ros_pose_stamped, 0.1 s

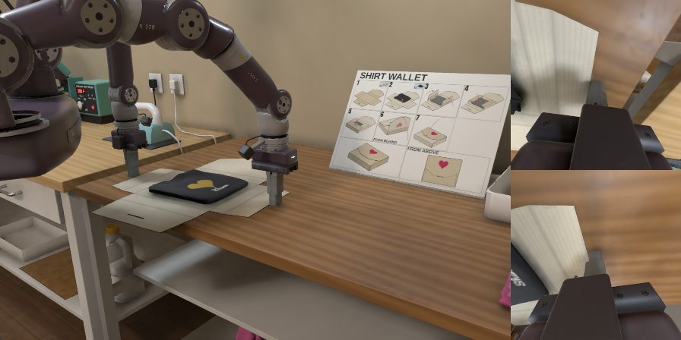R 553 -1 15, -1 0 -100, 63 -78 0, 0. L 249 370 15, 0 -1 -100, -63 78 -1, 0. Base. Camera 235 -951 397, 26 92 -29, 96 -29 -4
right_pose: {position: {x: 0.5529, y: -0.0011, z: 0.0153}, orientation: {x: 0.943, y: 0.331, z: -0.006, w: 0.001}}
right_gripper: {position: 0.0000}
left_pose: {position: {x: 0.2488, y: 0.3699, z: 0.0148}, orientation: {x: 0.332, y: -0.943, z: 0.003, w: 0.000}}
left_gripper: {position: 0.0000}
base: {forward: 0.0000, left: 0.0000, turn_left: 0.000}

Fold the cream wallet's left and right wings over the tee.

right_pose: {position: {x: 0.5538, y: -0.0020, z: 0.0076}, orientation: {x: 0.943, y: 0.332, z: -0.001, w: 0.002}}
left_pose: {position: {x: 0.2484, y: 0.3707, z: 0.0090}, orientation: {x: 0.332, y: -0.943, z: 0.000, w: 0.000}}
